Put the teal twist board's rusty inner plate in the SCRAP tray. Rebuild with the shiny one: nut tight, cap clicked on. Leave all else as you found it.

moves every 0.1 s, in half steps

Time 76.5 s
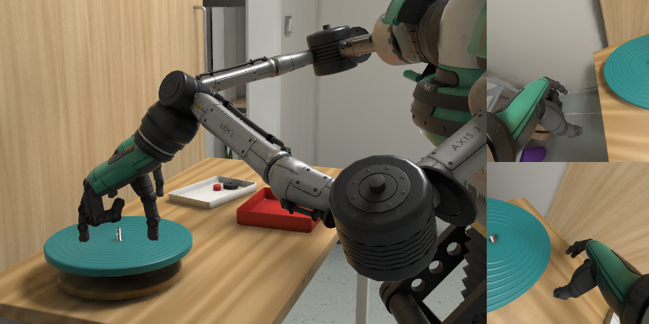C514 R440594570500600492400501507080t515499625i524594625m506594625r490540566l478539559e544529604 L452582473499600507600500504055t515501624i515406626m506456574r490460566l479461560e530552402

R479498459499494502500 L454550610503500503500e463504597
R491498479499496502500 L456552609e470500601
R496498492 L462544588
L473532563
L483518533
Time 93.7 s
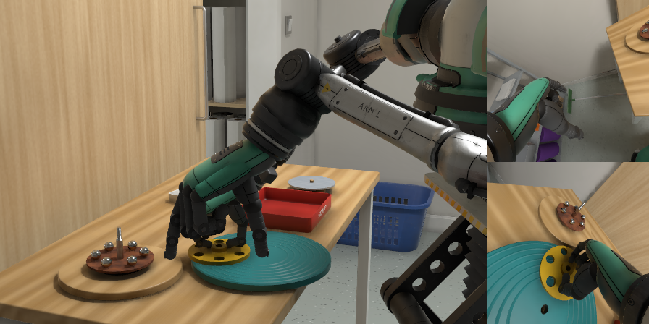C514 R484615543500600500400500496014t517526606i517567607m506545563r490543556l478542551e554534608 L488573433500600500600500505064t515507624i515400625m506456574r490460566l479461560e564538366

Rt500498501i500501501
Rt500498501i500502501
Rt500497500i500503500
Rt499496500i499504500
Ri499504501
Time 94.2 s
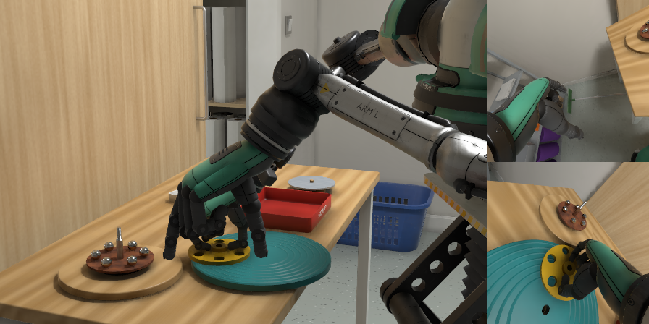C514 R484616543500600500400500496019t516523606i517570607m506545563r490543556l478542551e554534608 L488573433500600500600500505064t515507624i515400625m506456574r490460566l479461560e564538366

R500500500t500497501i499504501 L500500500
R499482502t500498501
R494458500t500498501i499503501
R475434495t500501500i500500501m500499503r500499502l500499502
R458424488i500499500m500499507r500497504l501498503
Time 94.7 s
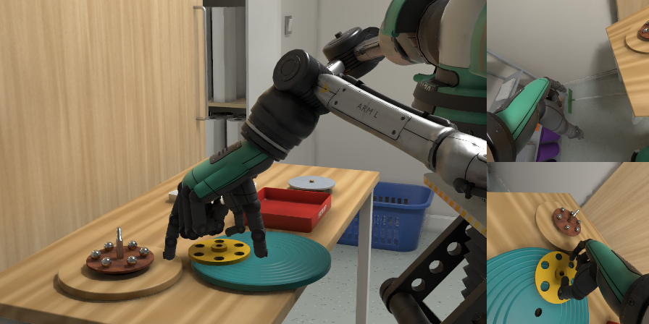C514 R481607542500600500400500496022t516521607i516573608m506544565r490542558l478541552e554532609 L488573433500600500600500505064t515507624i515400625m506456574r490460566l479461560e564538366

R456436487m500499507r500498506l500498505
R468456489t500501499m500500506r500499504l500499503
R482480493m500500504
R493492499m500500503r500500502l500500502
Rr500500502
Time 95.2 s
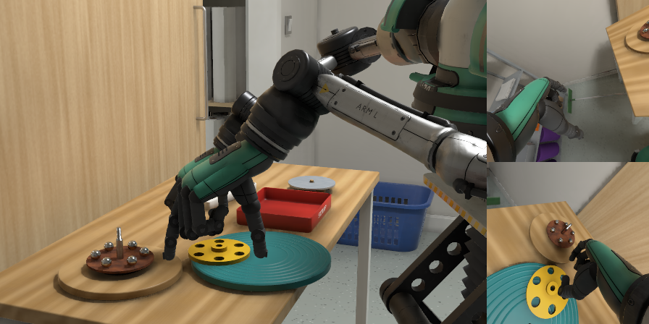C514 R475599540500600500400500496020t516522606i517572608m506543573r490540563l478539557e550531608 L488573433500600500600500505064t515507624i515400625m506456574r490460566l479461560e564538366

Rr500500502
Rr500500502l501500501
Rt501498504i500503506m500500505
Rt501489514i501514515m499502521
Rt501477517i504526516m499523542l500500501
Rt500471511i506527508m500555543
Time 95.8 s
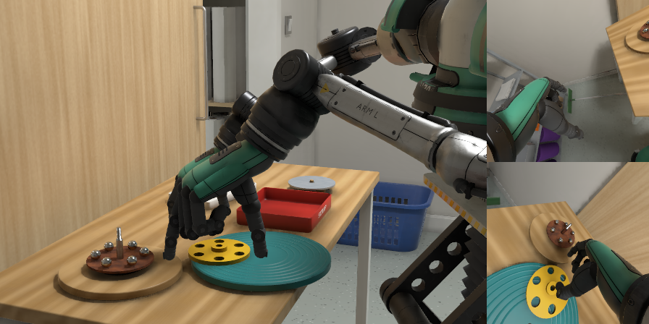C514 R475599540500600500400500496056t518505623i519595625m505556610r490540566l479539559e550531608 L488573433500600500600500505064t515507624i515400625m506456574r490460566l479461560e564538366

Rt499478503i506514502m501552526
Rt498489499i504506499m501537506
Rt498496499m501516500
hold
hold
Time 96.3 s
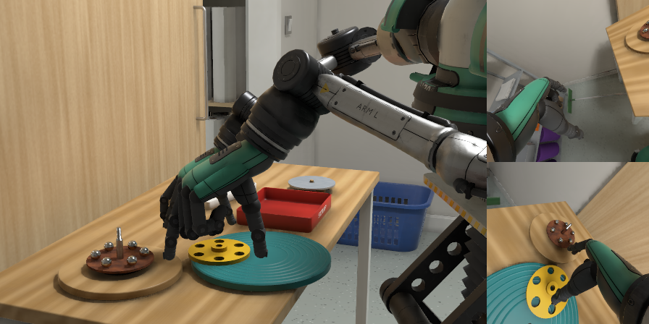C514 R475599540500600500400500496096t515488623i524606624m506606626r490540566l479539559e550531608 L488573433500600500600500505064t515507624i515400625m506456574r490460566l479461560e564538366

R493500499500502500500t500502501i500497501m500498500
R486500498500504500500t500508501i500492501m500492499
R476498498500508500500t500512501i500489501m500489500
R469498500500512500500t500513501i500488500m500488500
R466500500500514500500i500489500m500488500e472506484
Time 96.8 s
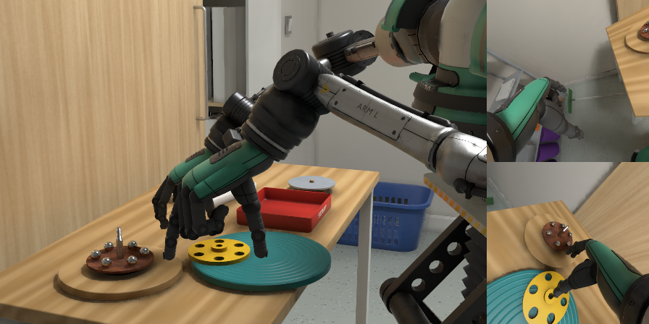C514 R470599540500600500400500503075t515502627i524591626m506592625r490540566l479539559e547533606 L488573433500600500600500505064t515507624i515400625m506456574r490460566l479461560e564538366

R464500499500514500500i500489500m500488500
R466500497502512501500t500503498i500489500m500488500
R466498497502512501500t500508499i500489500m500488500
R466498500500514500500t500510500i500488500m500488500
R464498499500514500500t499512500i500489500m500489500
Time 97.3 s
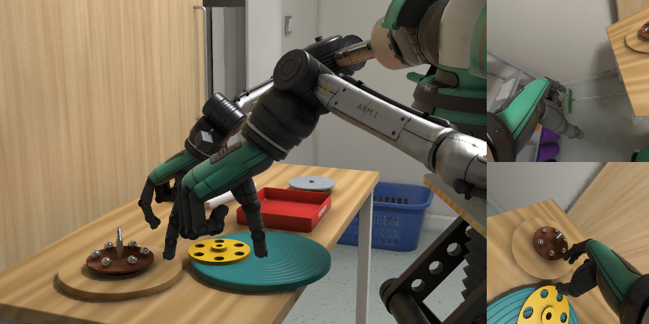C514 R461599540501600500401501515045t515512624i524573626m506573625r490540566l479539559e541535601 L488573433500600500600500505064t515507624i515400625m506456574r490460566l479461560e564538366

R464500499500512500500t500511500i500494500m500495500
R464500499502512501500t500510500i500496500m500496500
R464500499502514501500t500502499i500497499m500497499
R466502497502514501500t501512497i499492498m500492497r500500498l500500499
R466502497500512500500t500503500i500501500m499500500r500500501l500500501
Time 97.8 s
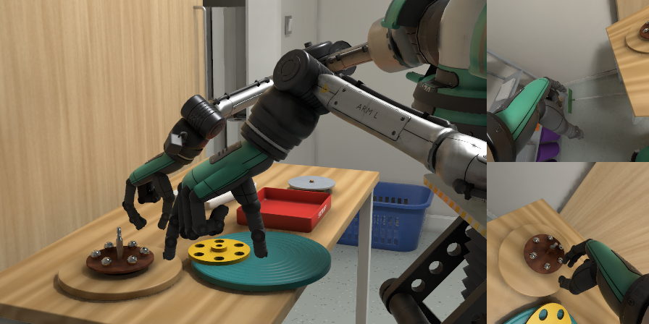C514 R452600539501600500403501526021t516527623i523563624m506563624r490540565l478539559e534537595 L488573433500600500600500505064t515507624i515400625m506456574r490460566l479461560e564538366

R466504500500512500500t500507500i500498500m500498500r499500500l501500500
R466506500500512500500t501514496i499494498m500494498r500500498l501500498
R470510498502512501500t499500500i500501500m500501500r500500501l501500500e477502475
R480512499502510501500t499494502i500505501m500505502r500500501l500500501
R490512499502508501500m500506502
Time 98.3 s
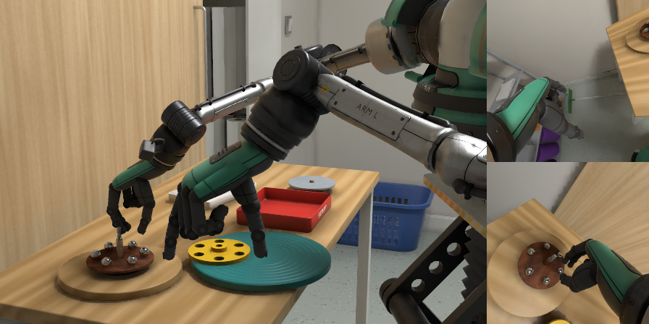C514 R445602539501600500406501535022t515529624i523566625m506566625r490540566l479539559e529539589 L488573433500600500600500505064t515507624i515400625m506456574r490460566l479461560e564538366

R497508500t500496501
R500504500
hold
hold
hold
R502514501
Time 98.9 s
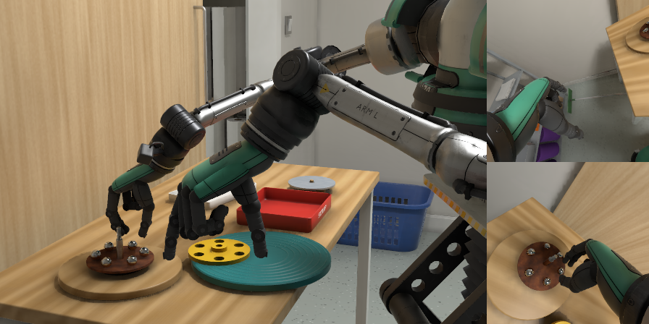C514 R444603539500600501407500536025t515527624i523567625m506567625r490540566l479539560e528539588 L488573433500600500600500505064t515507624i515400625m506456574r490460566l479461560e564538366

R500530503
R500536503
R502528501t500503500i500498500m500497500
R502518501t500505500i500496500m500495500
R500510500t500505500i500496500m500495500
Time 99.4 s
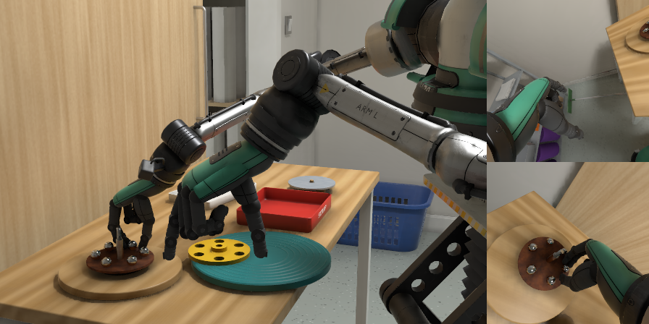C514 R444610539500600501407500536019t515529624i523564625m506563625r490540566l479539560e529542587 L488573433500600500600500505064t515507624i515400625m506456574r490460566l479461560e564538366

R500506500t500505500i500496500m500495500
Rt500505500i500496500m500495500
Rt501505500i500496500m500495500
Rt501506500i500495500
Rt501505498i500499499m500499499
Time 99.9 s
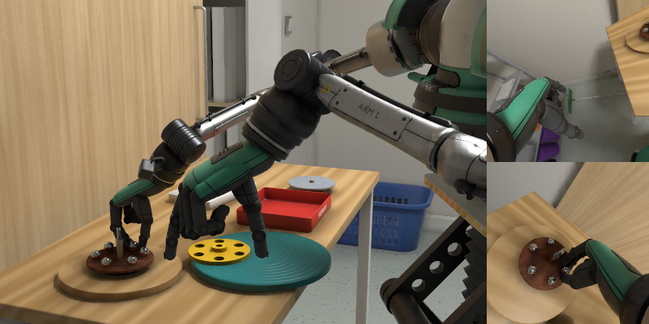C514 R444609539500600500407500536013t514531626i524559626m506558626r490540566l479539560e529542587 L488573433500600500600500505064t515507624i515400625m506456574r490460566l479461560e564538366

Rt501509497i500499499m500498498r500500498l500500499
R500504503500502500500t502513496i499497499m500496498r500500497l500500497
R500482506t502512497m500497499r500500497l501500497
R501460514500504500500t501508498i499497499m500498499r500500497
R509444549500506500500t500506498r500500497l501501498
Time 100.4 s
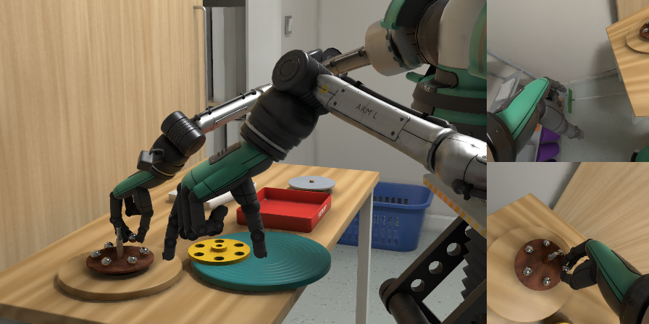C514 R445605541501600500407501538011t515534624i523561626m506558625r490540562l479539556e529541589 L488573433500600500600499505064t515507624i515400625m506456574r490460566l479461560e564538366

R516448589500508500500m500497498r500500497l500500498
R523466621500508500500m500497499r500500497l500500498e557462566
R526486631500508500500r500501498l500500498e562464560
R525498636500510500500t500504499i500497499m500498500e563468553
R523500634498510499500r500502499l500501499
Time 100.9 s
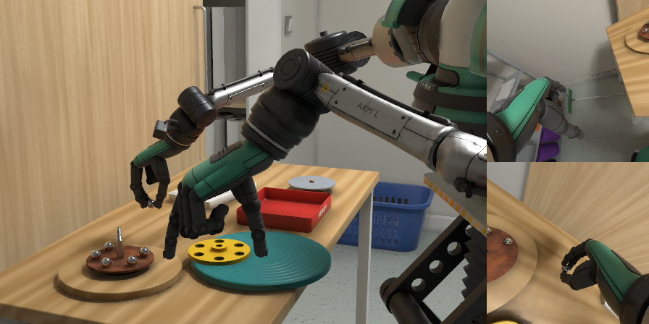C514 R450599572500600500411500545012t515533624i524560625m507558625r490541559l479540553e543532603 L488573433500600500600500505064t515507624i515400625m506456574r490460566l479461560e564538366

R526500634500510497500r500501500l500501500
R526498634500508500500t500505499
R526500634502508501500
R526500634500508500500
R526498634500510500500t501506498m500497498
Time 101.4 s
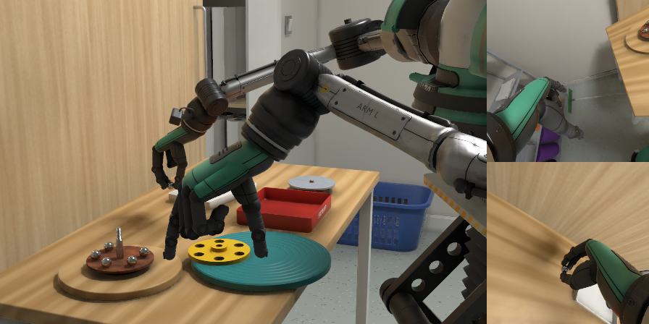C514 R456599606501600500414501551012t514533624i524560625m507558625r490542559l478541553e556526611 L488573433500600500600500505064t515507624i515400625m506456574r490460566l479461560e564538366

R526500634500510500500t501507498i499497499
R526506634501510498500r500501499
R524512624500508500500i499496499l500500499
R518522591502506501500
R510530550502504501500
